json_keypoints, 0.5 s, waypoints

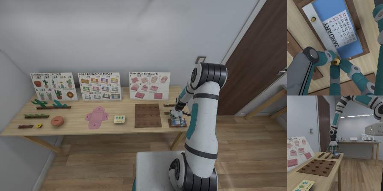R 511 -108 54, 0 0 -100, -18 98 0, 11, tips 0 -13 146, 89 -29 145, 8 12 147, -8 11 147, -89 -29 145. Base. Camera 21 184 936, 66 -2 -75, -3 -100 0
{"arm": {"points": [510.5, -108.5, 174.4, 513.5, -123.4, 54.4, 508.0, -92.7, 54.5], "thumb": [0.0, -13.1, 146.1], "index": [88.7, -29.0, 144.8], "middle": [8.3, 11.9, 146.5], "ring": [-8.1, 10.5, 146.5], "little": [-89.5, -29.2, 145.1]}, "base": [0.0, 0.0, 0.000]}

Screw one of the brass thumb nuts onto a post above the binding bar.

{"arm": {"points": [510.4, -108.7, 168.1, 512.4, -118.1, 48.1, 508.9, -98.4, 48.2], "thumb": [0.0, -6.5, 142.4], "index": [88.6, -29.2, 144.7], "middle": [5.8, 6.9, 143.6], "ring": [-4.1, 6.2, 143.8], "little": [-89.1, -29.1, 145.3]}, "base": [-0.2, 0.2, 0.000]}
